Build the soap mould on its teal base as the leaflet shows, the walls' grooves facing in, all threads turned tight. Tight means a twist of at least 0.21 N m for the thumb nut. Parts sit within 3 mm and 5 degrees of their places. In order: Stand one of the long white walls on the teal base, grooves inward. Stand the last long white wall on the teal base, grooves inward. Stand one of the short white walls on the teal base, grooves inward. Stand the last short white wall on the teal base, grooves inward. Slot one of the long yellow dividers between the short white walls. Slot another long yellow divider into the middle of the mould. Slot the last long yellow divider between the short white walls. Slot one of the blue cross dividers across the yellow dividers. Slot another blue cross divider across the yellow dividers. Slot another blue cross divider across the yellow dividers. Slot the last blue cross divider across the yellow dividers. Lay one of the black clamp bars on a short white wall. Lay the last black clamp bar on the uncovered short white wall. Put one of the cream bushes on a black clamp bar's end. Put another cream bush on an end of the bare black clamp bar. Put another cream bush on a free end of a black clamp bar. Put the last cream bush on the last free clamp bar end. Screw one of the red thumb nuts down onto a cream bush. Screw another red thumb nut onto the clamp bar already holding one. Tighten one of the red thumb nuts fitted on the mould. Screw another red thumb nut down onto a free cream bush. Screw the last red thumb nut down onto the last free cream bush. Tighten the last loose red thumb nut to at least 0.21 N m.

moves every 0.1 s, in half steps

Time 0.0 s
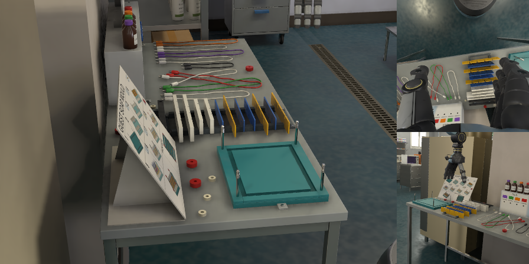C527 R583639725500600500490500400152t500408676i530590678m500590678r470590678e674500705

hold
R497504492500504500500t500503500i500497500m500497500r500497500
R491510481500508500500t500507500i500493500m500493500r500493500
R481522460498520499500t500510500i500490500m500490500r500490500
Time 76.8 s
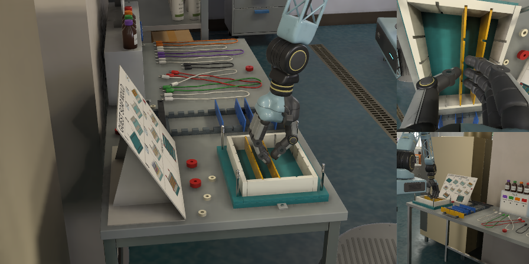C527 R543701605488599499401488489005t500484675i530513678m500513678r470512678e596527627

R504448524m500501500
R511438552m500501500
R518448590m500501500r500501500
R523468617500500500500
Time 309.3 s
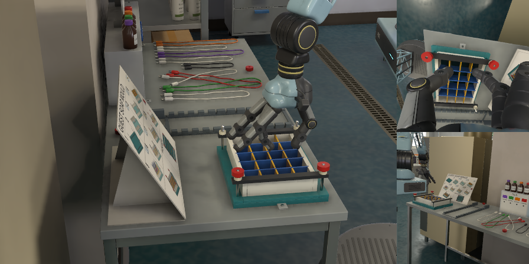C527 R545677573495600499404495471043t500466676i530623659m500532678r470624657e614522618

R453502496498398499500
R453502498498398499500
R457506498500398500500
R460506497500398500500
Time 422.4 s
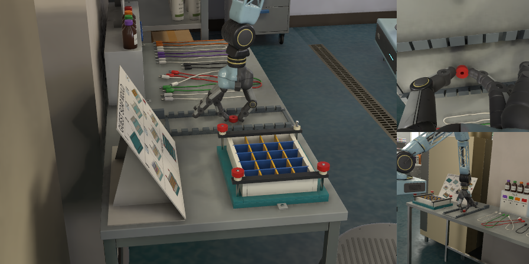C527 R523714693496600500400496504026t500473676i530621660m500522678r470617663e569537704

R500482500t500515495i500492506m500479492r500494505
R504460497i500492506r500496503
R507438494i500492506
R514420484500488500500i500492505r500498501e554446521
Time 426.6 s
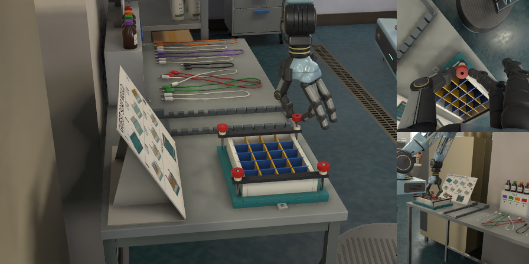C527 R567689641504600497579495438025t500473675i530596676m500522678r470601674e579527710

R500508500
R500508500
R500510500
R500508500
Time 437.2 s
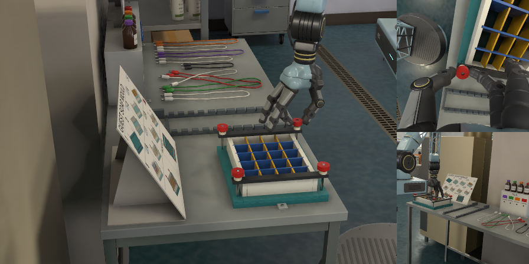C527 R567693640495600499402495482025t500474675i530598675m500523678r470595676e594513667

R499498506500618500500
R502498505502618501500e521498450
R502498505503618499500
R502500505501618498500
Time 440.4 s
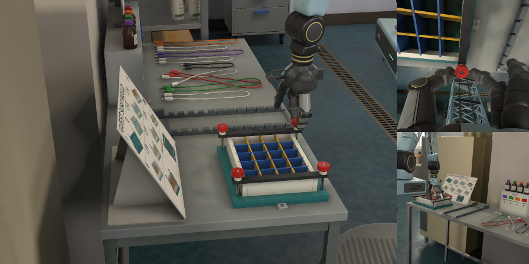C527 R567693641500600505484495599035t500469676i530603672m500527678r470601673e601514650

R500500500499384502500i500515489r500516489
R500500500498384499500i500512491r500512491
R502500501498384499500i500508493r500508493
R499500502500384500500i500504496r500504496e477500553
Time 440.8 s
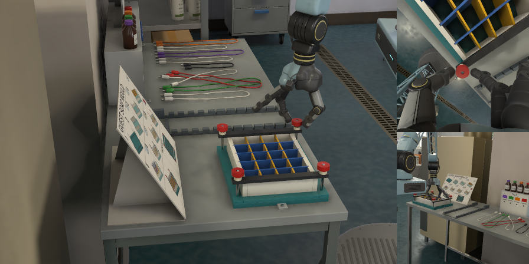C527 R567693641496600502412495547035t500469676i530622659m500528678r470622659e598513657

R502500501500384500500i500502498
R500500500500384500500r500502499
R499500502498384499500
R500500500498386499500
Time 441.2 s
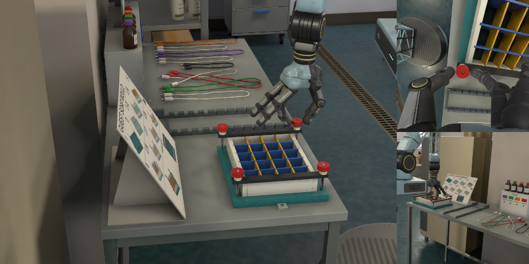C527 R567693641496600499406495467035t500469676i530624657m500528678r470625656e594514668

R500500500500390500500
R500500500500394500500
R500500500500396500500
R498500504498400499500e465526585
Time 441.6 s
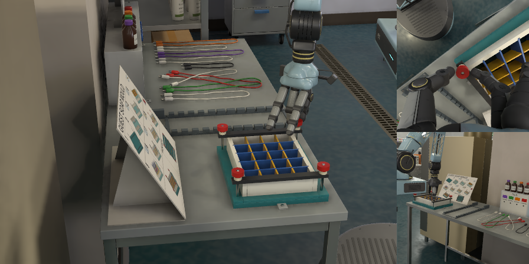C527 R567693641498600496455496411035t500470676i530624657m500528678r470625657e588517682

R499500502498404499500
R500500500500408500500e468532578
R500500500500408500500
R500500500500408500500
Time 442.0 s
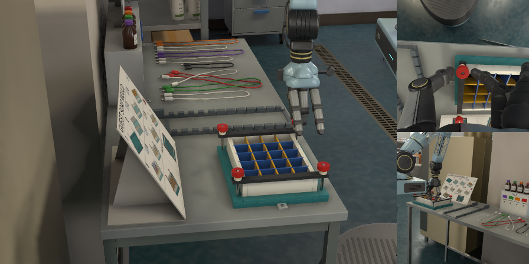C527 R567693641501600496519495402035t500470676i530624657m500528678r470625657e582523698

R499500502500406500500
R502502501500406500500
R500502500500406500500
R500500500500408500500e475538548
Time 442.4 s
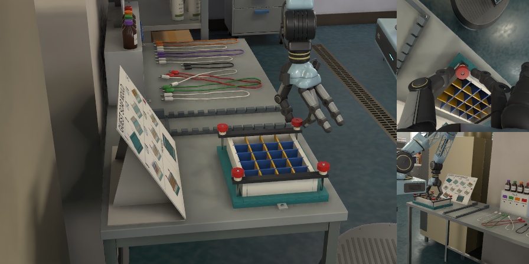C527 R567693641504600497575495434035t500470676i530624657m500528678r470625657e577529708

R500500500500408500500
R500500500500418500500
R500500500500436500500
R500500500500462500500
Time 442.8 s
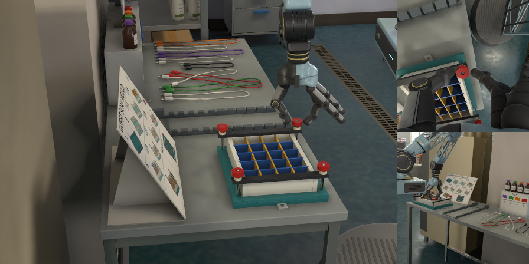C527 R567693641505600499599495485035t500470676i530624657m500528678r470625657e573535715

R502500501500484500500
hold
hold
hold
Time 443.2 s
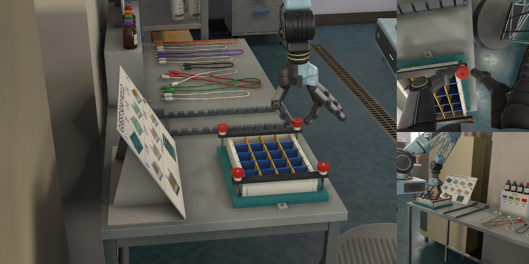C527 R567693641505600500600495492035t500470676i530624657m500528678r470625657e573536716

R500500500500502500500t500503500m500496500
Rt500505500m500495500
R500500500500504500500m500495500
R500500500500508500500t500499500m500495500
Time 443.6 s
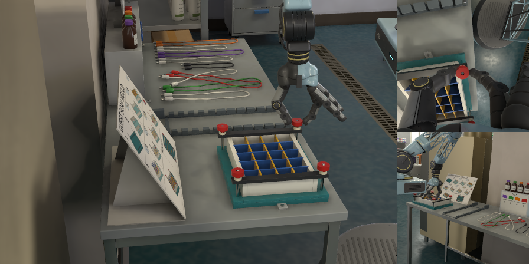C527 R567693641505600499599495490029t500472676i530624657m500524678r470625657e573536716

R500500500500532500500t500501500m500498500
R503500499500556500500t500506498i500497503m500491497r500498502e509484486
R500500500500578500500t500513496i500493506m500483493r500494505
R500500500500588500500t500516495i500493506m500478491r500491508
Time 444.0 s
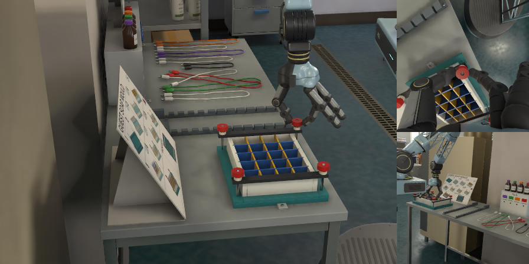C527 R567693641504600498587495451026t500473675i530620661m500523678r470621660e575533713

R500500500500594500500i500492506r500492507
R498498499498594499500i500492506r500492506
R498498499498594499500i500492506r500492506
R498500499500594500500i500492505r500494504e524468449
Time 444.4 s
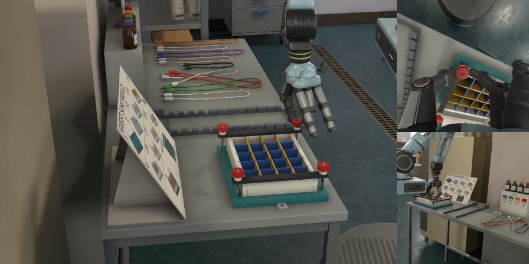C527 R567693641502600495539495408025t500474675i530611668m500523678r470609669e579525703

R498500499500594500500i500492505m500478492
R498498499500594500500i500492505
R498498499500594500500i500492505r500502499
R497500501500594500500
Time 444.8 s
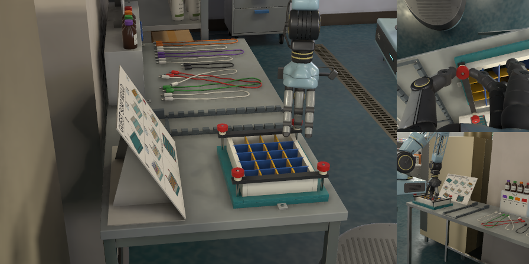C527 R567693641499600495475495403025t500474675i530602674m500523678r470605672e585519691

R497500501500596500500
R497500501500600500500
R497500501501604498500
R498500504501608498500
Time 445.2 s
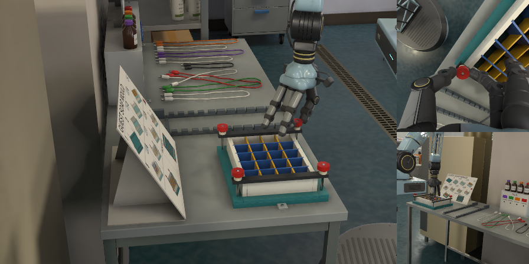C527 R567693640497600496418495443025t500474675i530600675m500523678r470607671e590515676

R498500504500612500500
R498500504502616501500e527490433
R500500504503618499500
R499500506501618498500
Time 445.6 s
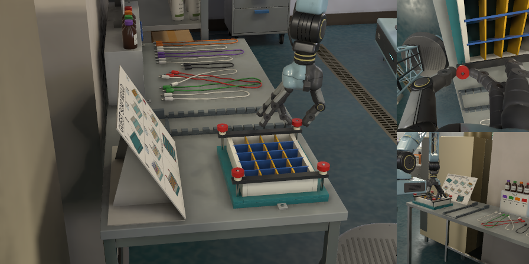C527 R567693640495600500401495509025t500474675i530600675m500523678r470607671e595513664

R499500506501618498500
R502500505503616499500
R502500505503616499500
R504500506502618501500
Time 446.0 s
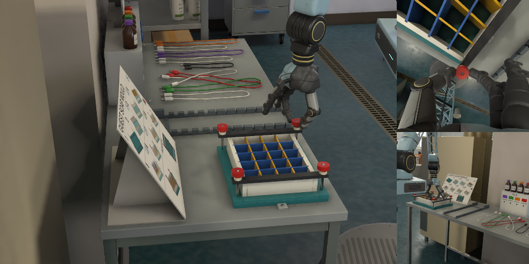C527 R566693640498600504447496585025t500474676i530600675m500522678r470607671e599513655

R504500506500618500500
R505500504501618498500
R505500504501618498500e508504473
R505500503501618498500
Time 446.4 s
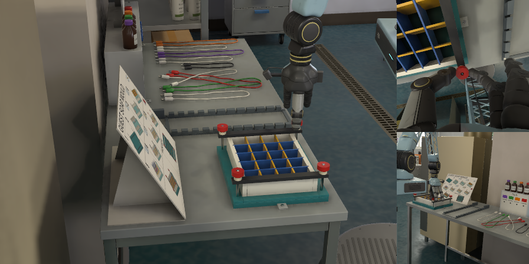C527 R566693641501600504526496596025t500473676i530599675m500522678r470607671e601514648

R505500503501616498500
R506500501501616498500
R506500501501602498500
R504500500500578500500
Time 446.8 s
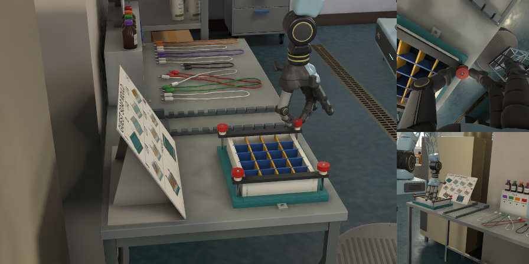C527 R567693641504600502585495552025t500473676i530599675m500522678r470607671e603515643

R504500500500548500500
hold
R503500499501504498500
hold
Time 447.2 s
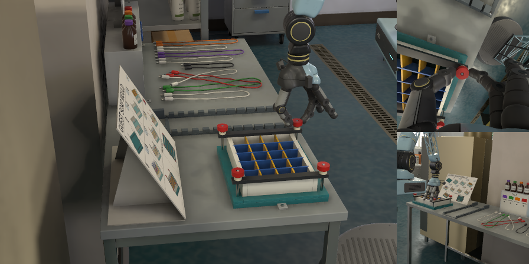C527 R567693641505600502592495539025t500473676i530599675m500522678r470607671e604515641

hold
R504500500500496500500t500510497m500485495
Rt500503499m500496499r500501500
R503500499500494500500t500499500m500501500
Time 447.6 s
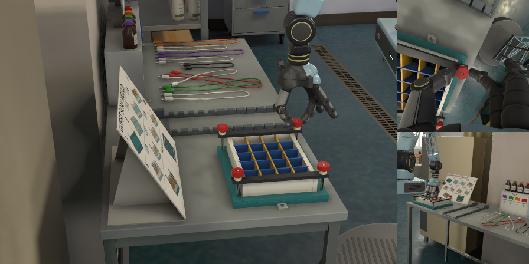C527 R567693641504600502592495540027t500472676i530599675m500523678r470606671e604515641

R503500499499490497500
R503500499499468497500m500501500r500500501
R502500501500442500500t500499500r500498501
R503500499500412500500t500497500m500503500r500499501
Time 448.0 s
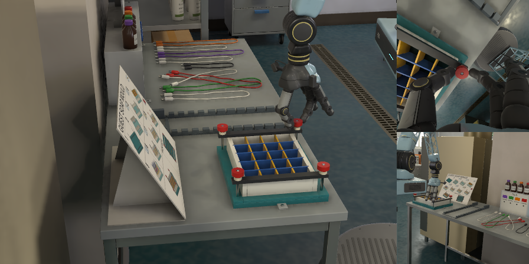C527 R567693641504600503577495563030t500471676i530599675m500524678r470603674e603515642

R503500499500392500500
R500500500500384500500t500497500
R499500502500382500500t500499500i500505497m500502500r500507496
R500500500500382500500t500501500i500514491m500502500r500508495
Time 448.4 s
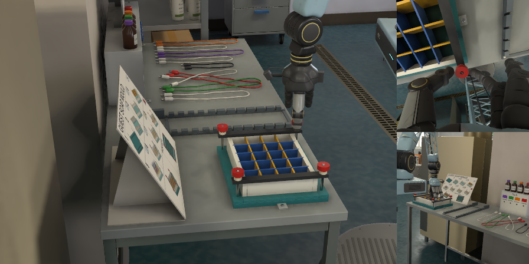C527 R567693641501600505507495600036t500468676i530602674m500527678r470607671e602514646

R500500500499384502500i500519487r500513490
R500500500499384502500i500517488r500509493
R500498500500384500500i500512491e484496543
R500500500500384500500i500507494r500511491
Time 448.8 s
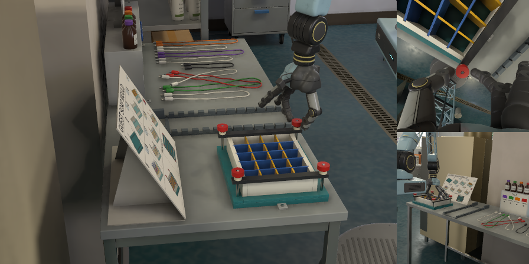C527 R567693641497600504432495573036t500469676i530622660m500528678r470613667e600513653

R499500502500384500500
R502500501500384500500i500501499r500511491
R500498500500384500500i500505496r500505496
R500500500498384499500i500505496r500503497
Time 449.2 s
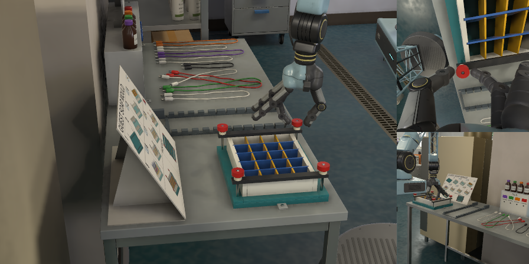C527 R567693641495600500400495500036t500469676i530623658m500528678r470624658e596513661

R499500502498384499500i500503497
R501500503500386500500r500502498
R500500500500390500500r500504496
R500500500500394500500i500503497r500504496e464518582
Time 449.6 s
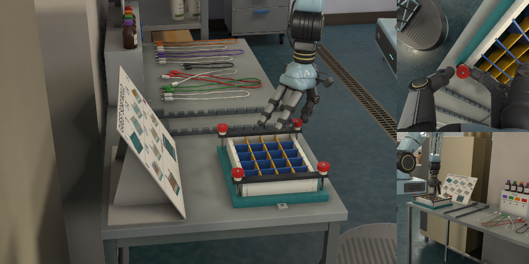C527 R567693641496600497430495429036t500469676i530622660m500528678r470622659e591515674

R499500502500396500500
R499500502500400500500r500504496
R500500500500404500500r500503497
R500502500500408500500
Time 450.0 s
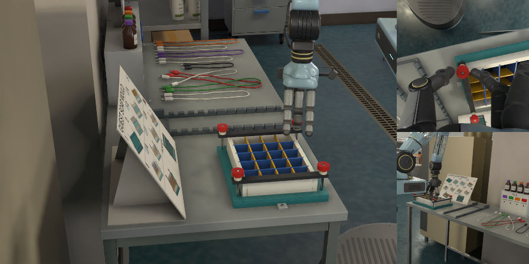C527 R567693641499600495492495400036t500469676i530622659m500528678r470622660e585519689

R499502502498408499500e470534574
R500500500498408499500
R500500500500406500500r500503497
R500500500500406500500e476538557
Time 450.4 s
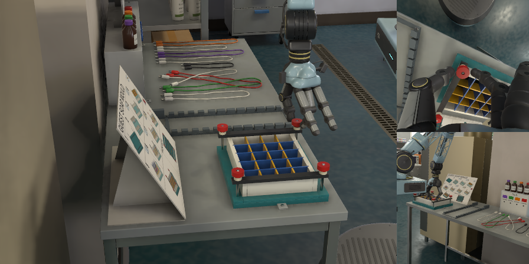C527 R567693641502600495547495412036t500469676i530622659m500528678r470621660e579525703

R500500500500406500500
R499500502500408500500r500503497e476538551
R500500500500408500500
R501502498500420500500
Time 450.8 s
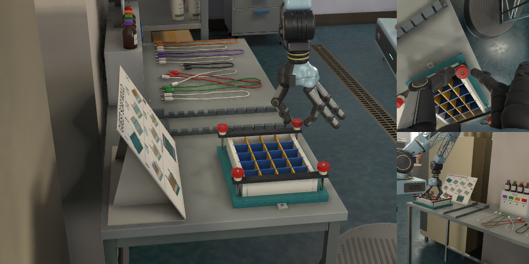C527 R567693641505600498594494466036t500469676i530622659m500528678r470619662e574533713

R500502500500442500500r500503497
R500500500500466500500
Rr500503497
Rr500503497
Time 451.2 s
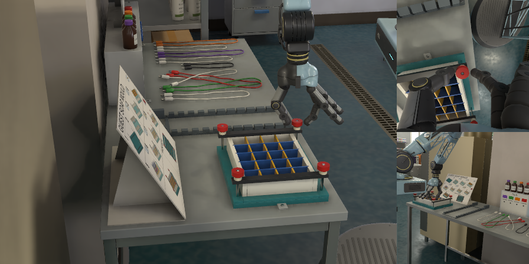C527 R567693641506600499599494487036t500469676i530622659m500528678r470617663e573536715

Rr500503497
hold
Rt500503500i500502498m500497500r500509492
R502500501500502500500t500506500m500495500r500509492
Rm500495500
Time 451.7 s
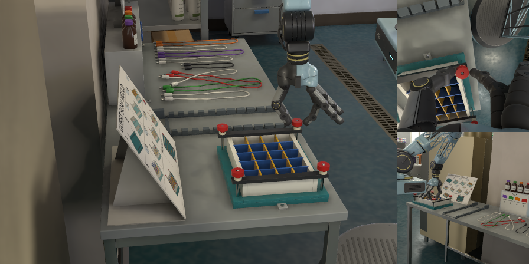C527 R567693641506600499599494486030t500472676i530621660m500525678r470619662e573536715

R500500500500504500500t500501500i500503497m500495500
R500500500500510500500t500502499m500499499
R500500500500534500500t500507498i500502498m500491497r500504497e506490492
R502500501500558500500t500513496i500498501m500483494r500499500
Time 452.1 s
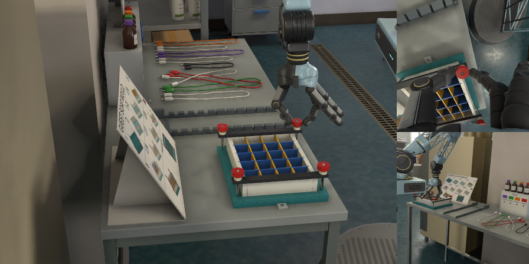C527 R567693641505600498595494471027t500473676i530620661m500524678r470621660e573535714

R500500500500580500500t500516494i500495504m500477491r500495504e517472473
R500498500500590500500t500515495i500493505r500492506
R500498500500594500500i500495504r500492506
R500498500500594500500i500497502r500492506e522466453
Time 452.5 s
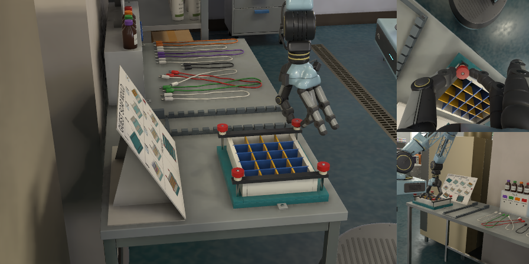C527 R567693641503600496561495421025t500474676i530609670m500523678r470613667e577528707

R500498500500594500500i500499500r500492505
R500498500500594500500r500492505
R500498500500592500500
R500498500500592500500i500504498r500494503
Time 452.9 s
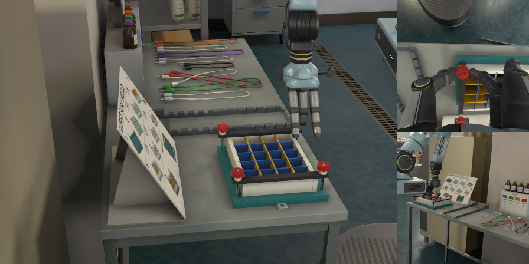C527 R567693641500600495508495400025t500474676i530603673m500523678r470605672e582522695

R499498502500594500500
R500498500501594498500r500496502
R500498500501598498500r500495502e527480438
R499500502500600500500i500499500
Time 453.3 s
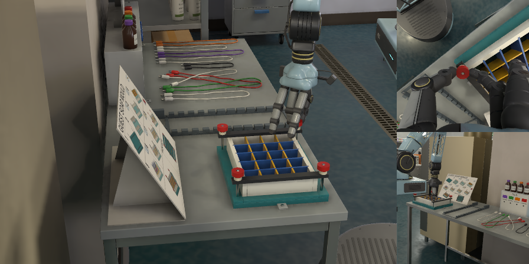C527 R567694641498600496445495417025t500474676i530608670m500523678r470599674e587517682

R499498502500604500500
R499498502502608501500i500498501r500497501
R498500504500612500500i500495503
R501498503500616500500
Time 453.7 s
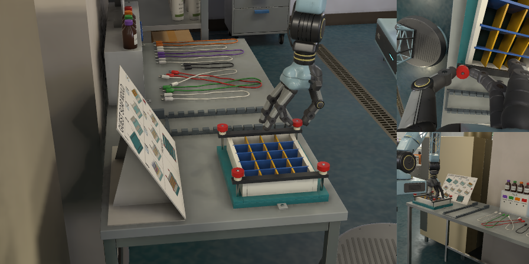C527 R567694641495600498401495486025t500474676i530604673m500523678r470594676e594514667

R501498503501618498500e522496448
R500500504503618499500
R500500504503616499500
R503498504502616501500e516500461
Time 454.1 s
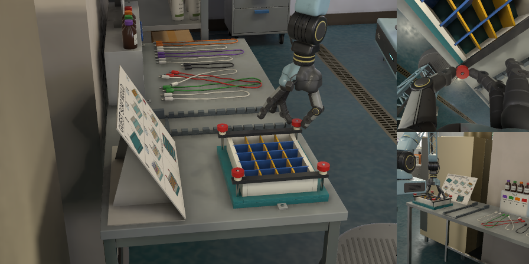C527 R567694641496600503423495563025t500474676i530601674m500523678r470594676e598513657

R502500505500616500500
R502500505500618500500
R503500504501620498500
R504500502501618498500
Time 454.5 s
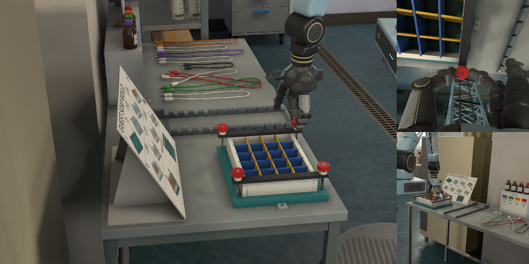C527 R567694641500600505494495600025t500473676i530601674m500522677r470594676e600514651

R504500502501616498500
R504500502501616498500
R504500502501616498500
R504500502500616500500
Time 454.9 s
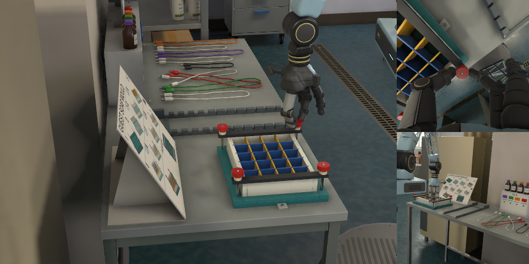C527 R567694641504600503569495573025t500473676i530601674m500522677r470594676e602515645

R504500502500596500500
R504500502500570500500
R502500501501538498500e511504476
hold
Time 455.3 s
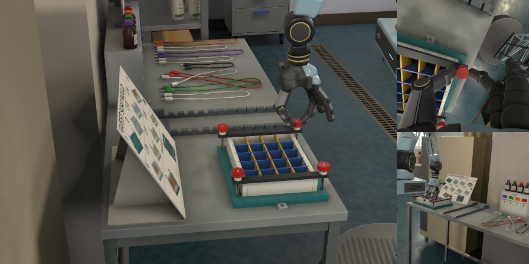C527 R567694641505600501593495536025t500473676i530601674m500522677r470594676e604515641

Ri500499500m500480493
Rm500481493
Ri500499500m500479492
Rt500510497m500486496
Rt500502499m500497499
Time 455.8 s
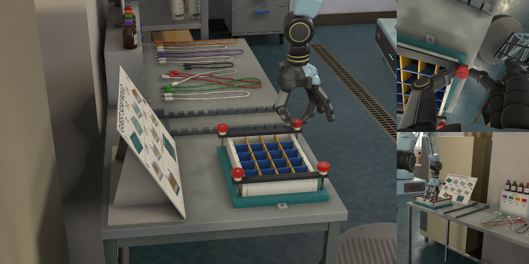C527 R567694641505600502593495537025t500473676i530600674m500522678r470594676e604516640

R504500502500496500500t500499500i500501500m500501500
R502500501500494500500
R502500501500486500500t500499500m500501500
R502500501500464500500m500501500
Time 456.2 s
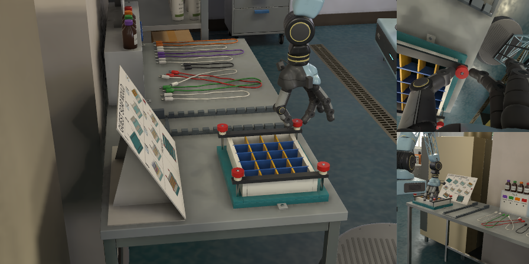C527 R567694641505600502591495541029t500471676i530601674m500524678r470594676e604516640

R502500501500436500500t500497500m500503500
R500500500500408500500
R500500500500392500500
R500498500500384500500i500501499r500502499
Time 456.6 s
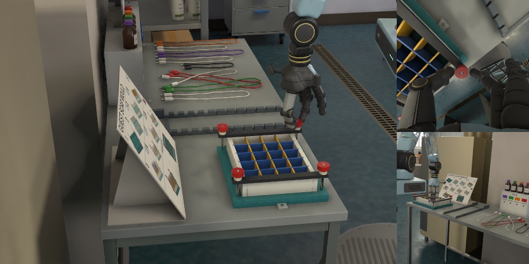C527 R567694641503600504555495584035t500468676i530601674m500526678r470594676e603515643

R500498500500382500500t500501500i500512492m500502500r500515492
R500498500499382502500i500518488r500520489e488494534
R500500500499384502500r500517490
R500500500500384500500i500513490r500514490
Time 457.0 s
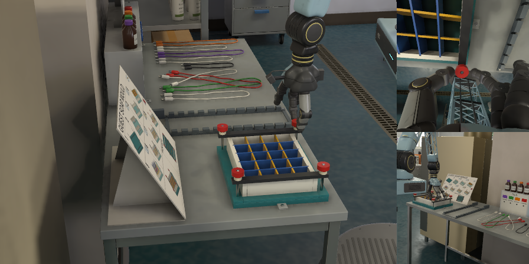C527 R567693641499600505476495597036t500469676i530616664m500528678r470612667e601514649

R500500500500384500500r500512491
R500500500500384500500i500506495
R500500500500384500500r500505496
R500500500500384500500e478500552
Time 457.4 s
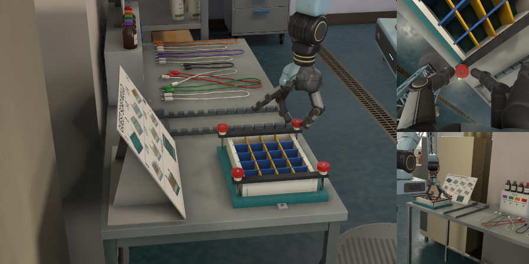C527 R567694641496600503418495557036t500469676i530624658m500528678r470624658e598513655

R500500500500384500500r500501499
R499500502498384499500
R500500500498384499500
R500500500500384500500
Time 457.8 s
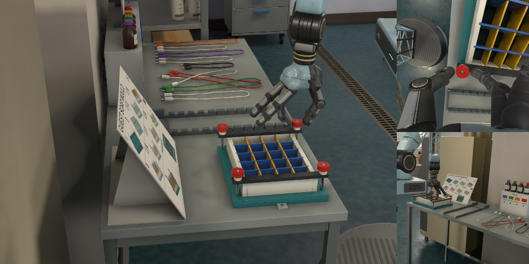C527 R567694641495600499405495469036t500469676i530625657m500528678r470624657e593514667

R502500501500386500500
R500500500500392500500
R499500502498398499500
R499500502498400499500
